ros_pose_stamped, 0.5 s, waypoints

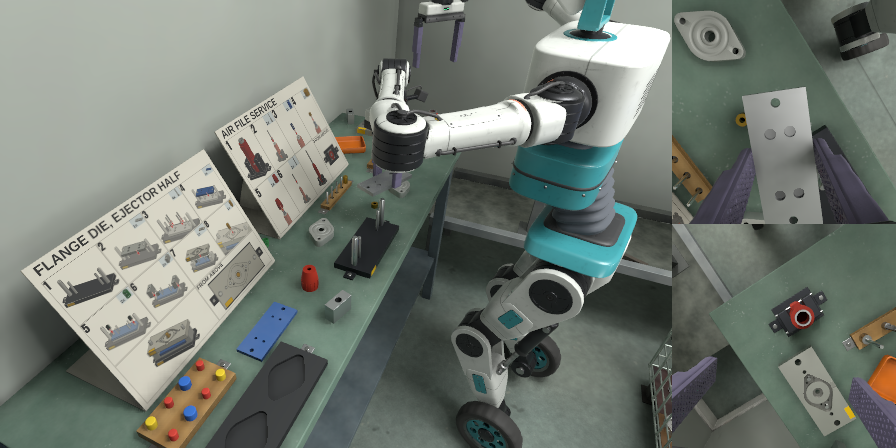R 520 -219 278, 0 0 -100, 47 88 0, 128. L 381 256 129, 0 -1 -100, -98 21 0, 56. Base. Camera -125 1102 706, 50 -63 -59, -79 -62 -1
right_pose: {position: {x: 0.5201, y: -0.2191, z: 0.2783}, orientation: {x: -0.241, y: -0.971, z: 0.000, w: 0.001}}
right_gripper: {position: 0.1280}
left_pose: {position: {x: 0.3813, y: 0.2555, z: 0.1290}, orientation: {x: 0.628, y: -0.778, z: 0.002, w: 0.001}}
left_gripper: {position: 0.0559}
base: {forward: 0.0000, left: 0.0000, turn_left: 0.000}

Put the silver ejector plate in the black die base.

right_pose: {position: {x: 0.5199, y: -0.2194, z: 0.2783}, orientation: {x: -0.241, y: -0.971, z: 0.000, w: 0.000}}
left_pose: {position: {x: 0.3508, y: 0.3640, z: 0.1338}, orientation: {x: 0.772, y: -0.635, z: 0.001, w: 0.000}}
left_gripper: {position: 0.0456}
